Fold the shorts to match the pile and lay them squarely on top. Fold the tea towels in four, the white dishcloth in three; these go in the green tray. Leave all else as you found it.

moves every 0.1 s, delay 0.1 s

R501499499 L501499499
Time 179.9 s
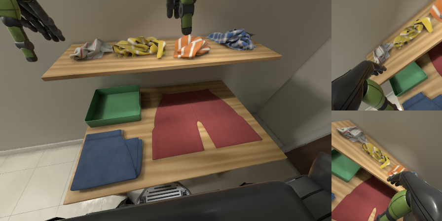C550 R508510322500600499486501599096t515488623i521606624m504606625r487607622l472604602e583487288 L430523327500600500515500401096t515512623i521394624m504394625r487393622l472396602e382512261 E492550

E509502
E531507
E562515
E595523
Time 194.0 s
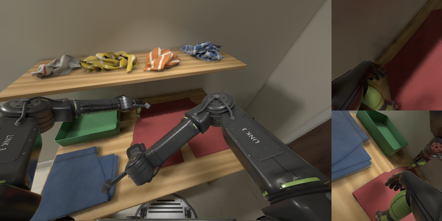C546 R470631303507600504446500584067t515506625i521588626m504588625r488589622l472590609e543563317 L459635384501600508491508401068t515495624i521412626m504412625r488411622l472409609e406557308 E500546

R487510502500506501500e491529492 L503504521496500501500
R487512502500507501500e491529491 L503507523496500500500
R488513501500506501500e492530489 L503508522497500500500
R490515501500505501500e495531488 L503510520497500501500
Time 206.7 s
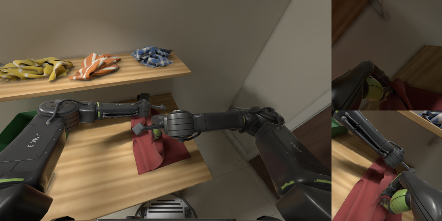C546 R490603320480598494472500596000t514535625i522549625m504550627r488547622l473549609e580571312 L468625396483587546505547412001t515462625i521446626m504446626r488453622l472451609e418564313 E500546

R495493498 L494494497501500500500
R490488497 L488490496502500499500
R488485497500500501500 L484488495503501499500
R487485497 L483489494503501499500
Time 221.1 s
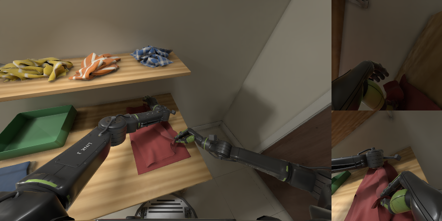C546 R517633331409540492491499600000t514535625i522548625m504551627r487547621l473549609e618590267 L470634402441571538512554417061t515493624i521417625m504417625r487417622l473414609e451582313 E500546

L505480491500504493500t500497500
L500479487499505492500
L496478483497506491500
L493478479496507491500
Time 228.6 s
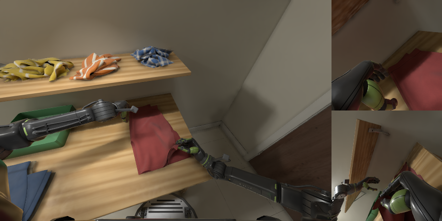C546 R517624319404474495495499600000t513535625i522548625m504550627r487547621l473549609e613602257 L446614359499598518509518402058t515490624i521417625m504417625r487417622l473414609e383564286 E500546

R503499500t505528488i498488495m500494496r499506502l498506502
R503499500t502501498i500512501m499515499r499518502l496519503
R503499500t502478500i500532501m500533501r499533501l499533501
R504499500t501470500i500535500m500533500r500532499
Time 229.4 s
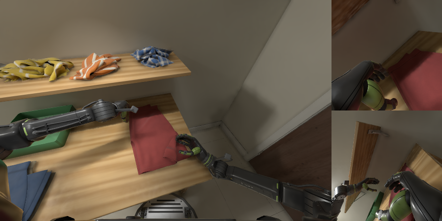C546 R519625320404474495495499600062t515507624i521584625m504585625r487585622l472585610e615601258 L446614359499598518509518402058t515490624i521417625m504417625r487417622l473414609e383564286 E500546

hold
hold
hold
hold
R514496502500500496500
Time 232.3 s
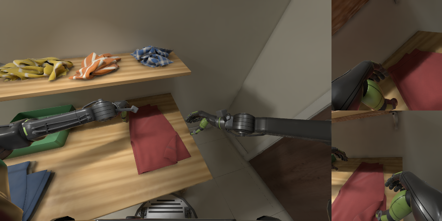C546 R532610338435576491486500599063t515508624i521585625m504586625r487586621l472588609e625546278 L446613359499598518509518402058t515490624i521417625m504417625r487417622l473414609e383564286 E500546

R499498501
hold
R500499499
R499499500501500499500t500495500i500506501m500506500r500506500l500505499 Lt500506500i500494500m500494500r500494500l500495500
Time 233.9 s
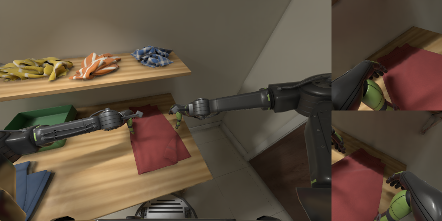C546 R511621355479598497469496595087t515496624i521598625m504598625r487598621l472596606e593540309 L455624349513599508520505402086t515504624i521403625m504403625r487402622l473405607e385571286 E500546

R488519505502499494500e477508512 L506518494e504507502
R490522504e484515509 L506519495
R491524503501500500500e488520507 L506520495500500500500
R492526502 L506522495
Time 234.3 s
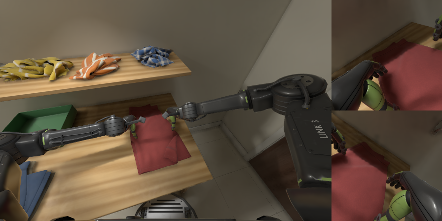C546 R507632358484599498468496595087t515496624i521598625m504598625r487598621l472596606e585546313 L458633347514599507521504402086t515504624i521403625m504403625r487402622l473405607e387575287 E500546

R493526501 L505522497
R495523500 L504520497
R497514500 L502512498
hold
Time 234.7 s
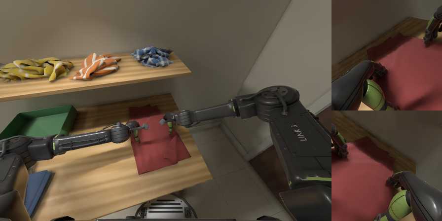C546 R504642358484599499468496595087t515496624i521598625m504598625r487598621l472596606e581554314 L460642346514599507521504402086t515504624i521403625m504403625r487402622l473405607e389579287 E500546

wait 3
R501499499
L501499500
L502498500
hold
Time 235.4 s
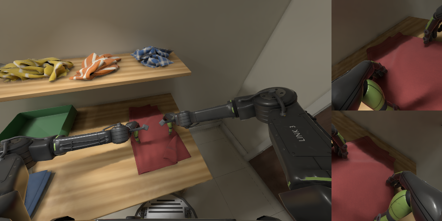C546 R504642358484599499468496595087t515496624i521598625m504598625r487598621l472596606e581554314 L460642346514599507521504402086t515504624i521403625m504403625r487402622l473405607e389579287 E500546

hold
hold
L501500499
R500501499 L501502499
R500503499 L501503499
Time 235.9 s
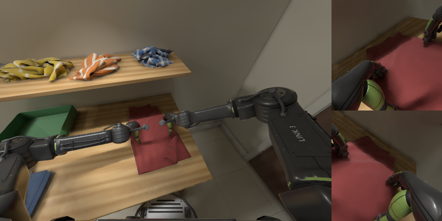C546 R504642358484599499468496595087t515496624i521598625m504598625r487598621l472596606e581555315 L460643346514599507521504402086t515504624i521403625m504403625r487402622l473405607e390580287 E500546

R500503499 L501503499
R500502499 L501502500
R500502499 L502502500
R500503499 L502502499
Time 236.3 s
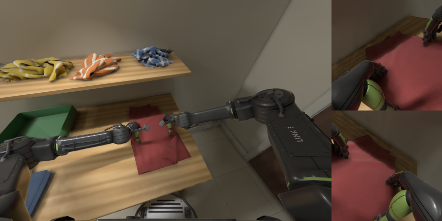C546 R504644358484599499468496595087t515496624i521598625m504598625r487598621l472596606e581556315 L460644347514599507521504402086t515504624i521403625m504403625r487402622l473405607e390581287 E500546

R500503499 L501503499
R500503499 L501503499
R500502499 L501503499
R500503500 L501503499
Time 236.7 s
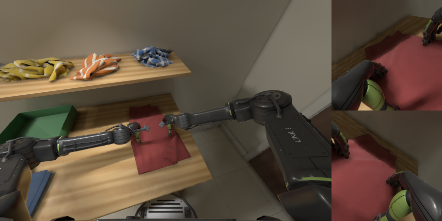C546 R504645358484599499468496595087t515496624i521598625m504598625r487598621l472596606e581557315 L460645347514599507521504402086t515504624i521403625m504403625r487402622l473405607e390581287 E500546

R500503500 Lm500499500
R500503499t501501500
Lt500500501r501500499
hold
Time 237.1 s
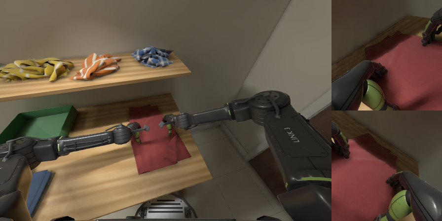C546 R503646359484599499468496595087t514495624i521598625m504597625r487598621l472596606e580558315 L460645347514599507521504402086t515504624i521403625m504403625r487402622l473405607e390581288 E500546

R500503499t502502500
Lm500499501
Rt502503501
Lr499500501
Rt502504501m501501500 Lt501501500i500501500r499504501l499499500
Rt503504501 Lt501496501i500504501m500501500r500507500l499501501
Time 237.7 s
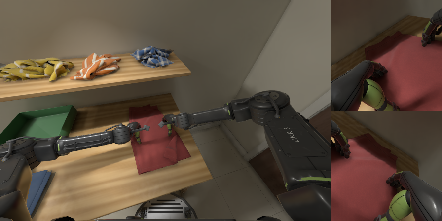C546 R503646359484599499468496595088t514495624i521598625m504597625r487598621l472597606e580558315 L460645347514599507521504402086t514504625i521403625m504403626r488402621l473405607e390581288 E500546

Lt501492501i500506501m500503500r500506500
Rt503504501 Lt501490501
Li500504500
Rt501508500i500495500m500495500r500494500l500495502 L500504499500500500500t501488501i499504500m500504500r500501500l500499500
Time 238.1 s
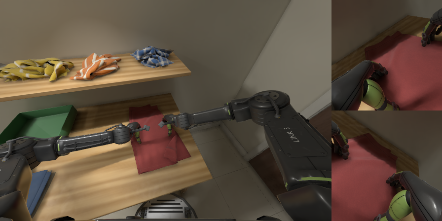C546 R503646359484599498468496595087t515495624i521598625m504598625r487598621l472597606e580557315 L460645347514599507521504402079t515500625i521409626m504404625r488408622l473408608e390581288 E500546

Rt500506500 L500503499t501476500i499510500m500508500r500502500l499500500
Rt500506500i500495500m500495500r500494500l500495502 Lt502463497i499516500m500511500l500501500
Rt500508500i500495500m500495500r500494500l500494501 Lt502465495i500516499m500511499r500504500l500502501
R501503499i500495500m500495500r500494500l500496500 L499503500t501470492i500515497m500514498r500508500l500507501
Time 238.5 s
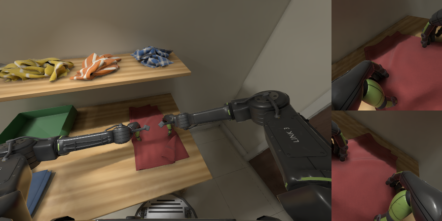C546 R503646359484599498468496595079t515499624i521591625m504594625r487591621l473589609e580558315 L460645347515599506521503402039t517472624i520424626m504412625r488410621l472409608e390581288 E500546

Rt500508500i500495500m500495500r500494500l500497500 Lt502474489i500522494m500524497r500519500l500519501
Rt499508500i500495500m500495500r500495500l499501499 Li500519495m500522498r500519500l500520500
Rt499508500i500495500m499495500r500495500l499503498 L500502497t501488494i500515496m500517498r500516500l500515499
Ri500495500m499495500r500495500 L500503497t500488494i500514496m500511498r500512500l500509500
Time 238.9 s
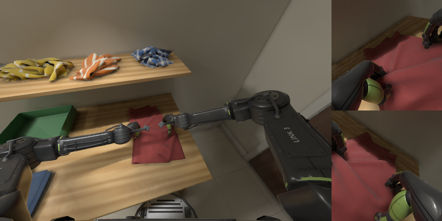C546 R503646359484599498468496595068t516504624i521585625m504590625r487584621l473582611e580558315 L460645347514599507521504402006t518456618i521437623m504434623r488429622l472430609e390581288 E500546

Rt499508500i500495500m500495500r500495500l499508498 L500504498t500486494i500515496m500508499r500509500l500507500
Rt499508501i500495500m500495500r500495500 Li499516495m500507499r500508500
Ri500495500m500495500r500495500 Lt501483493i499517495m500508499r500506498l500505500
Rt500508500i500495500m500501500r500495500 Lt501482491i499517494r500506498l500504500
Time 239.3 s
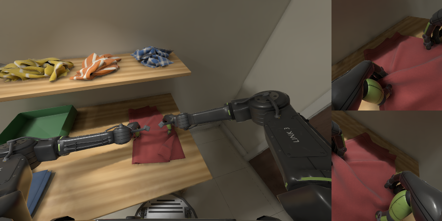C546 R503646359484599498468496595061t515506624i521579625m504586625r487578621l472590609e580558315 L460645348514599508521505402003t518457619i520439624m504439624r488436622l472437609e391581288 E500546

Rt500506500i500495500r500495500 Lt501481491i500519494m501508498l500504500
Ri500495500r500495500 Lt501480490m501509497l501503500
Rt499506500i500495500r500495500 Li499519493
R502502500i500495500r500495500 Lt500478489i498520492m500509497l500503500
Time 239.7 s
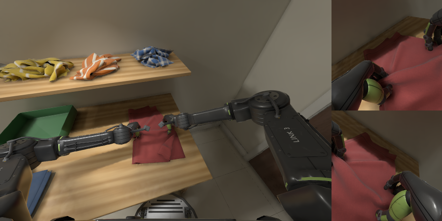C546 R503646359484599498468496595056t516508624i521573625m504587625r487572621l472590609e580558315 L460645348514599508521505402002t519457620i522439625m504440624r488439621l473441609e391581288 E500546

Ri500495500r500495500 Lm500509497r500502500
R501503500t499506500i500495500r500495500 Lt501478489i499521492l500502500
Rt499506500i500495500r500495500 Lm501510496r500502500
Ri500495500r500495500 Lt501478489r500502499
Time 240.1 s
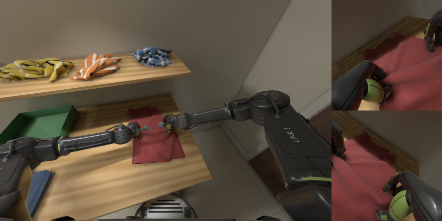C546 R503646359484599498468496595052t516510624i521567625m504587625r487567622l472590609e580558315 L461645348515599508521505402002t518457620i519439625m504440625r488440621l472443609e390581288 E500546

Rt499501500i500495500r500495500 Lt501477488r500503499l500501500
Ri500495500r500494500
Ri500494500r500494500 Li501522491
Ri500494500r500493499 L499504497
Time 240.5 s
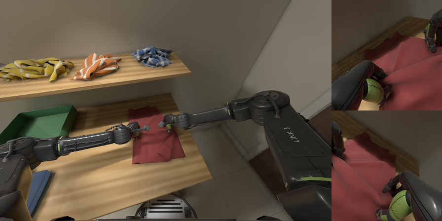C546 R503646359484599499468496595050t516509624i521561626m504587625r487562622l472590609e580558315 L461645348515599508521505402002t518457621i520439625m504441625r487442620l472444609e391581288 E500546

Ri500494500r500493499 Lm500510496
Ri500494499r500493499
Ri500493499r501493499 Lt500476488l500501500
Ri500494499r501493499
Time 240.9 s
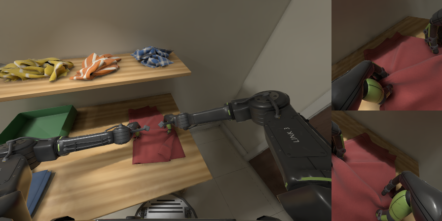C546 R503646359484599499467496594046t516509624i521554625m504587625r487557622l472590609e580558315 L460645348515599508521505402002t520457621i523440626m504441625r488443620l472445609e390581288 E500546

Ri500495500r500493499 Li496522491
Ri500496500r500493499
Ri500495499r500493499
Rt500517499i499494497m500496500r501511499 Lm501510496
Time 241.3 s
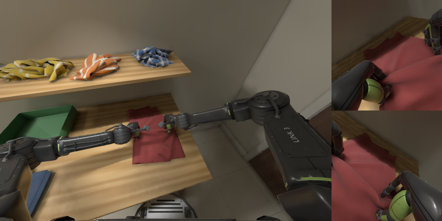C546 R503646359484599499467496594044t516509624i521549625m504587625r487551622l472590609e580558315 L461645348515599508521505402001t518456621i516440625m504442625r488443620l472445609e390581288 E500546

R502504499t501531495i499488494m500492500r501512499l501499500
Rt503542490i498484492m500488499r501510500
Rt502535489i498485493m500488499r500501500l501498500
Rt502530489m500489498r500496500l500498501 Lt501476487l500501500
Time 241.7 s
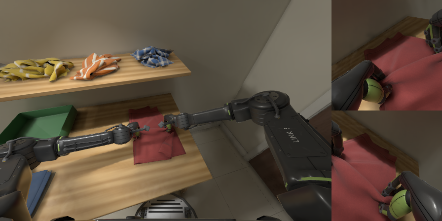C546 R503646359484599499467496594018t516527623i521544624m504578624r488561622l472588609e580558315 L460645348515599508521505402001t518457621i516440625m504442625r488443620l472445609e390581288 E500546

R502503499t503530488i497484491m500490498r500493500l500498501
Rt503531487i498484491m500491498r500493500
Rt503532487m500493499l500501500
R502503500m500495500r500495500
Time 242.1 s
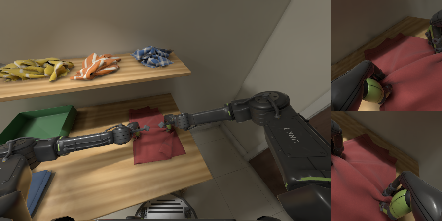C546 R503646359484599499467496594013t516529623i521545624m504568623r488555622l472587610e580558315 L461645348515599508521504402001t518457621i516440625m504442625r488443620l472446609e390581288 E500546

Rt503532487
Rt503532487m500497500r500496499
R502504499
Rt503532486r500497499
Rm500498499
hold
R502503500
Rm500498500
hold
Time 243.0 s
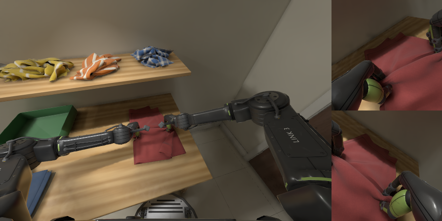C546 R503646359484599499467496594010t516530623i521546624m504565623r487551622l472588610e580558315 L461645348515599508521504402001t518457621i516440625m504442625r488443620l472446609e390581288 E500546

Rr500498500
Rt503532486
hold
R502504499r500498499
hold
R502503499
hold
hold
Rt503532486
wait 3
R502504499
hold
hold
R502503500
hold
Rr500498500
hold
hold
R502504499
hold
Rr501494497
hold
hold
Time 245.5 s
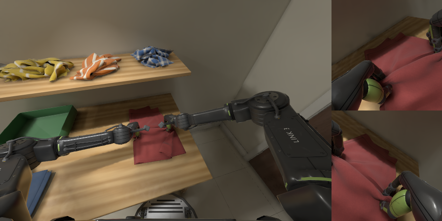C546 R503646359484599499467496594010t516530623i521547624m504564623r487549621l472588610e580558315 L461645348515599508521504402001t518457621i516440625m504442625r488443620l472446609e390581288 E500546

hold
hold
R502497499 L500498497
R502491498 L500492496
R502486497t503532486m500498500 L500486497i504523491
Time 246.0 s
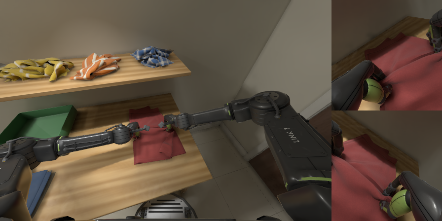C546 R503645358484599499468496595009t516531623i521547625m504564623r488547620l472588610e581557315 L461644347515599507521504402001t518457621i516440625m504442625r488443620l472446609e390581287 E500546

R502483497 L500482497
R502481497m500498499 L500481496m500510496
R501479497m500497499 L501480497t501475487
R502479497 L501479497
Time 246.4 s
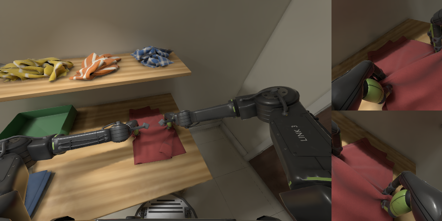C546 R504638357484599499468496595007t514534623i521549625m504564623r488546620l472588610e583551314 L460637346514599507521504402001t518457621i517440626m504443625r488443620l472446609e389578287 E500546

R502479497 L500479497i502523491l500501500
R502479497 L501479497t501474487
R501479497 L501480497i501524490m501510495
R501480497 L501481497t500473486e498490503
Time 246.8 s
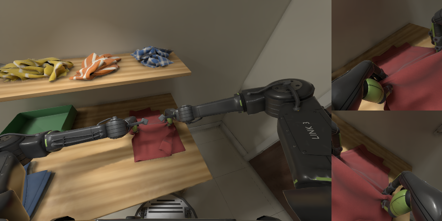C546 R504629356484599499468496595007t514535623i521549625m504564623r488546620l472588610e585545313 L461628344515599507521504402001t520457622i521440626m503443625r488443620l472447610e388575287 E500546

R502483497 L500483498m501511496l500501500e498490503
R502484497 L501484498t497472485m501511495
R501485497 L501486498i492523490
L501491498l500501500
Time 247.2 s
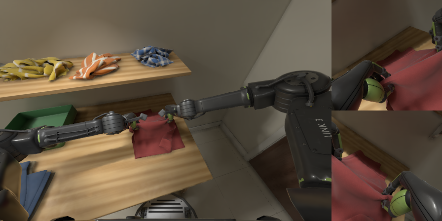C546 R505622356484599499468496595007t513535623i521549625m504564623r488546620l472588610e586540312 L461621344514599507521504402001t524458622i528441626m504444625r488443620l472448610e387571288 E500546

R501497499 Li492524490
Re499496500
Lt497471485
R500499499 Li494525489m501510495
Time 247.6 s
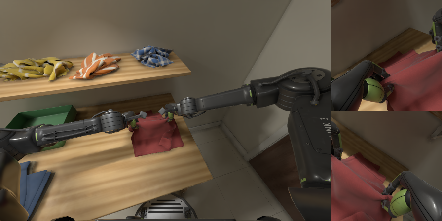C546 R505620355484599499468496595007t513535623i521549625m504564623r488546620l472588610e586538312 L461619344515599507521504402000t523458622i525441627m504445625r488443620l472448610e387570288 E500546

Ll500501500
hold
hold
hold
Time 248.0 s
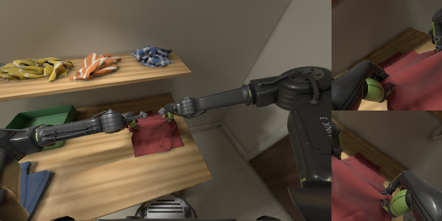C546 R504620355484599499468496595007t513535623i521549625m504564623r488546620l472588610e585538312 L461620344515599507521504402000t522458622i523440627m504445625r488443620l472449610e387571288 E500546

R502492495 L502492495
R503485490 L503485490
R504481488 L503481489
R505481488 L503480489
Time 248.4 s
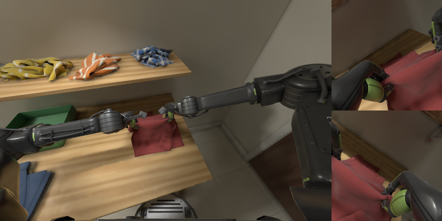C546 R505615352484599499468496595007t513535623i521549625m504564623r488546620l472588610e588535310 L462615341515599507521504402000t522458622i523440627m504445625r488443620l472449610e387569289 E500546

R505480489 L504479488
R504478488 L504477489
R504476488 L504476489
R504475489 L503475489
